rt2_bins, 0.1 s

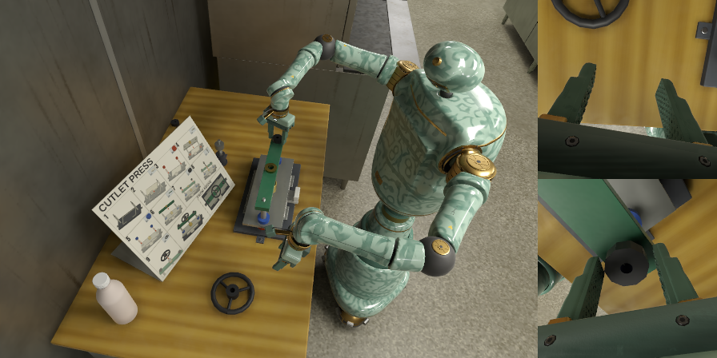R 513 -178 1128, 0 0 -100, 74 -68 0, 48. L 586 319 1119, 32 -14 -94, -42 -91 -1, 58. Base. Camera 719 810 2051, -12 -64 -76, -99 15 3

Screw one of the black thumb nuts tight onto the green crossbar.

0 128 129 128 128 129 168 143 128 128 128 128 128 128 120 128 128 128
